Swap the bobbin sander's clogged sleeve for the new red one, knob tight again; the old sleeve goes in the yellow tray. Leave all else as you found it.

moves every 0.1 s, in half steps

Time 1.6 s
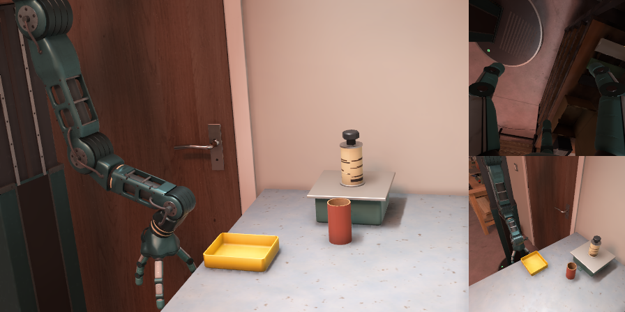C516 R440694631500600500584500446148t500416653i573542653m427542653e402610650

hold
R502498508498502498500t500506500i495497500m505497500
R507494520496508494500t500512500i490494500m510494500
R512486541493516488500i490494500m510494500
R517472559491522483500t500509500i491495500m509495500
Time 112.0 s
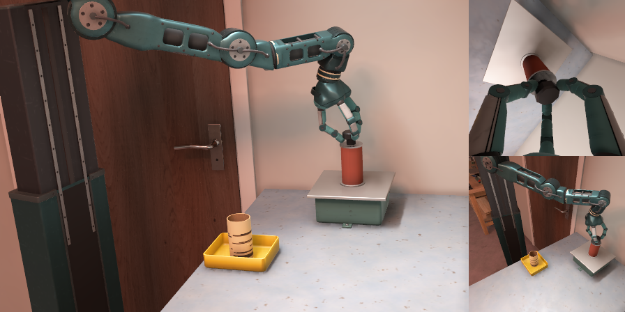C516 R565619676536593491585463463037t500474652i524514652m476514651e495554658

R502496504514616503500t500526486i467481478m534480478
R504496504514616503500t500528485i465480476m536479476
R504496502514612503500t500532482i461478471m539478472
R502496502514594501500t500533480i459477468m540477470
R502496502512570501500t500535479i458476467m541476469
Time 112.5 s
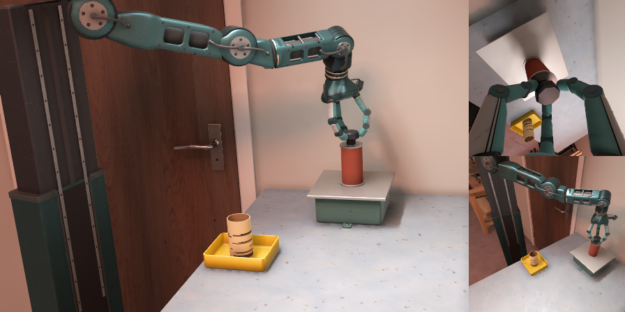C516 R565619676515595473517470406037t500474652i524514652m477513650e495554659

R502496502510550501500m541476470
R502494502508538498500
R500494500508532498500
R502496500508532498500
R502494500508532498500
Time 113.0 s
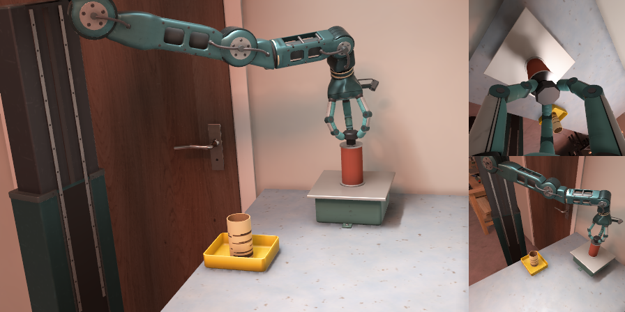C516 R565619676504596473482474405036t500474652i524514651m477513650e496553659

R502494500508532498500
R502494500508532498500
R502494500508534498500
R502494500506534496500t500536478m540477471
R502494500506534496500
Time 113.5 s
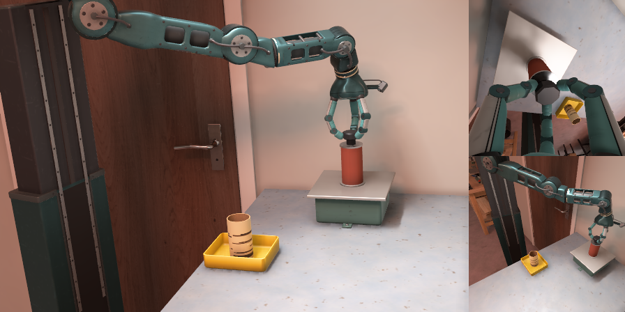C516 R565619676496597475457476413037t500473652i523513651m477513650e496552659

R502494500508534496500
R502494500508534496500
R502494500508536496500
R502494502506536496500
R498496502498490498500t500537477i459476468m538478473
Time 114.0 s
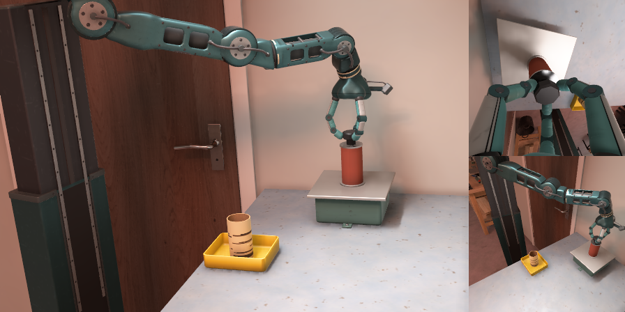C516 R565619676490598481436478426036t500472652i523513651m479512650e496553658

hold
hold
Ri460476468m537478474
hold
Rt500521491i477486488m520488490
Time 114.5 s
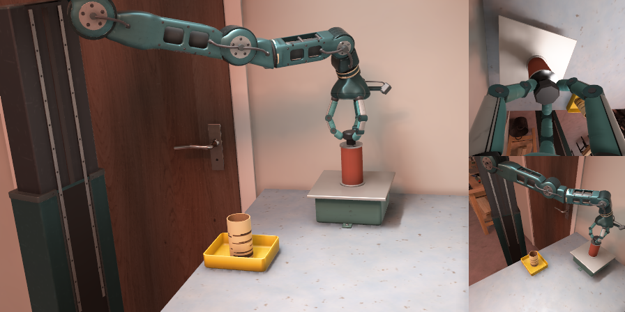C516 R565619676491597478443477421036t500472652i523513651m479512650e496553658

Rt500501500i499500500m501500500
Rt500499500i501500500m499500500
Rt500499500i501500500
R500498500500498500500t500499499i500500499m499500499
Rt500499499i501500499m499501500
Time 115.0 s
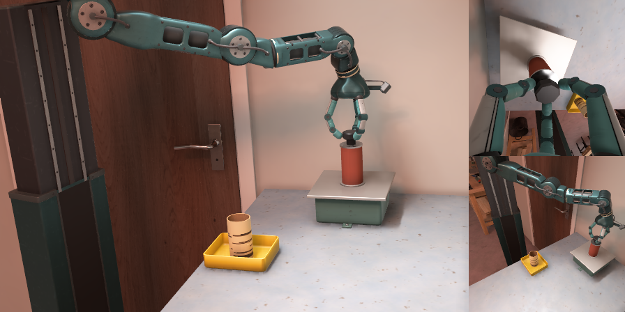C516 R565619676492597478443478421042t500469653i526515652m477513650e496553658

Rt500492499i507504500m491505501
Rt500485499i513508500m484509501
Rt500486500i514508500m484509501
Rt500492500i509505500m490506501
Ri503502501
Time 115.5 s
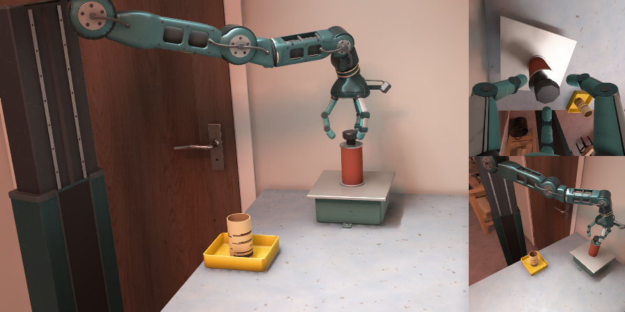C516 R565619676492597478444477421075t500454652i540523653m460523652e496552658

hold
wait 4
R500490500
R500472500
R498456500
R492446498
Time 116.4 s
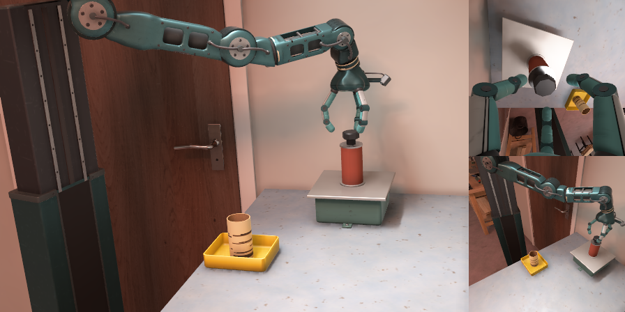C516 R565612676492597478444478421075t500454652i540523653m460523652e495554658

R488442495
R482442495
R480448495
R480458495
R486472495
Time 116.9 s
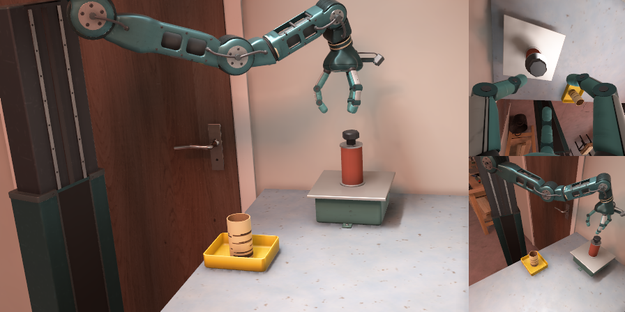C516 R560600675492597478443478421075t500454652i540523653m460523652e494559658

R494486498
hold
hold
hold
hold
